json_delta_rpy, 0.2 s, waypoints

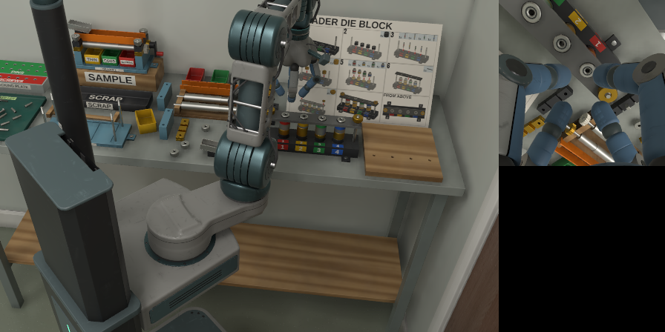R 516 133 179, 1 0 -100, -72 70 -1, 35, tips 0 -27 158, 28 0 157, 0 27 157, -27 0 157. Base. Camera -379 -703 963, 51 56 -65, 76 -65 3

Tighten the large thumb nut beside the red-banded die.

{"arm": {"position": {"x": -22.5, "y": 24.8, "z": -1.9}, "rotation": {"roll": 0.4, "pitch": 0.4, "yaw": 27.8}, "thumb": {"thumb_x": 0.0, "thumb_y": 0.1, "thumb_z": 0.0}, "index": {"index_x": -0.3, "index_y": 0.0, "index_z": -0.1}, "middle": {"middle_x": 0.0, "middle_y": 0.1, "middle_z": 0.0}, "ring": {"ring_x": 0.8, "ring_y": 0.0, "ring_z": 0.0}}}
